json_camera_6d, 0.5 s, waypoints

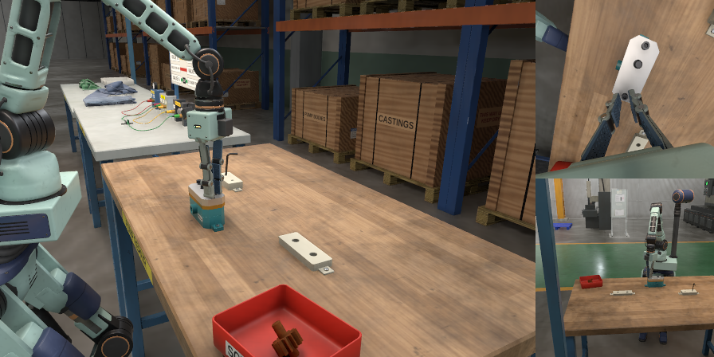R -129 20 989, 0 95 31, 45 -27 85, 19. Base. Camera 431, 0 -95 -31
{"arm": {"position": [-0.129, 0.020, 0.989], "rotation": [-0.891, -0.141, 0.431, 0.454, -0.273, 0.848], "gripper": 0.019}, "base": [0.000, 0.000, 0.000]}

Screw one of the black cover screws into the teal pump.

{"arm": {"position": [-0.129, 0.020, 0.989], "rotation": [-0.337, -0.295, 0.894, 0.941, -0.100, 0.322], "gripper": 0.008}, "base": [0.000, 0.000, 0.000]}
